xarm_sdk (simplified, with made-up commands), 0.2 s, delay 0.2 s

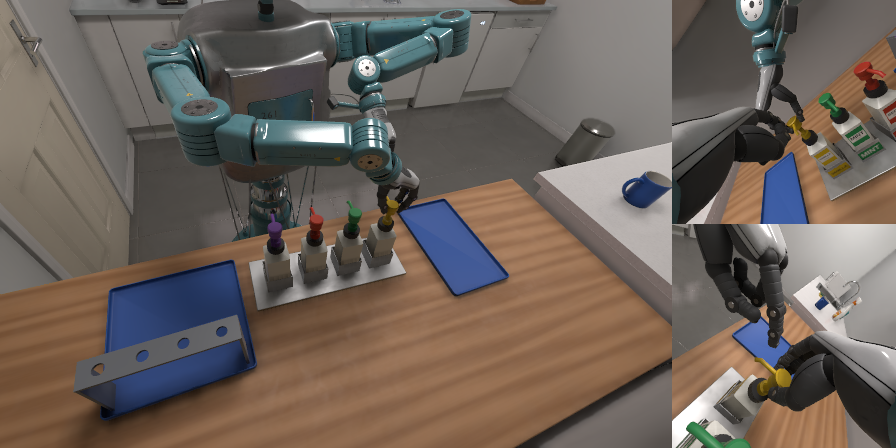R 554 48 207, 0 0 -100, 21 98 0, 18, tips 15 30 124, 25 62 125, 7 63 125. L 452 91 229, 29 -5 -96, -94 16 -30, 0, tips 32 -78 95, 29 -110 121, 5 -40 64. Base. Camera 869 -388 710, -50 44 -75, 57 81 10
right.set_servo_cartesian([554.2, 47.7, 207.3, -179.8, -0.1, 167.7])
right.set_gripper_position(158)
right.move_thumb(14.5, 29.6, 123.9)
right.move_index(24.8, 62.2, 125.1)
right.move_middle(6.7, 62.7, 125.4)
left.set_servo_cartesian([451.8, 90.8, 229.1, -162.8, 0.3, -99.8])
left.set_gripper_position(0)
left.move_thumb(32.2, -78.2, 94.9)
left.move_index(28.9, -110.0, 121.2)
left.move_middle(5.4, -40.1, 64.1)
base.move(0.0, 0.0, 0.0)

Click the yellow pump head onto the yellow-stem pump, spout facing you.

right.set_servo_cartesian([554.1, 48.0, 201.7, -179.8, -0.1, 167.7])
right.set_gripper_position(26)
right.move_thumb(16.0, 51.7, 116.1)
right.move_index(22.5, 51.5, 121.8)
right.move_middle(5.8, 51.0, 120.4)
left.set_servo_cartesian([455.0, 58.7, 220.6, -160.0, 0.2, -85.8])
left.move_thumb(32.2, -78.3, 94.9)
left.move_index(28.3, -109.8, 121.7)
left.move_middle(5.4, -40.0, 64.3)
base.move(-0.2, 0.1, 0.0)
